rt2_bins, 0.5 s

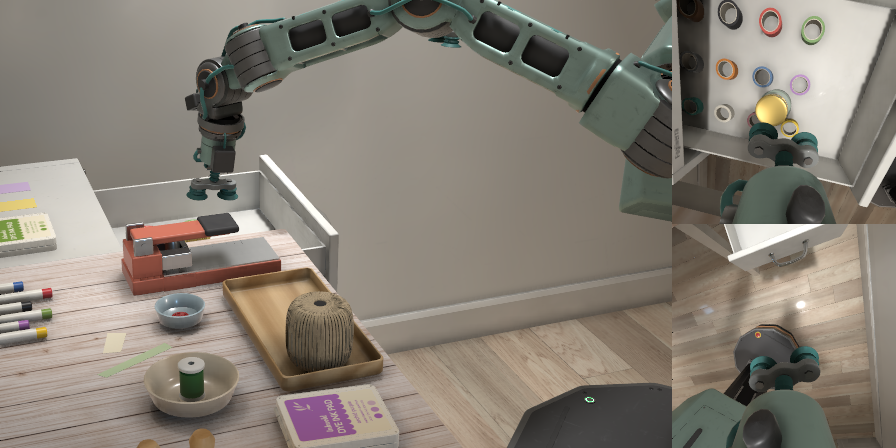R 458 -11 339, 0 14 -99, 70 -71 -10, 40. L 721 286 136, 13 2 -99, -74 -66 -11, 40. Camera -75 1671 824, 36 -84 -42, -92 -40 2

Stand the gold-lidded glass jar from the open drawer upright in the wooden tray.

0 128 128 128 128 128 128 0 137 124 93 126 151 128 0
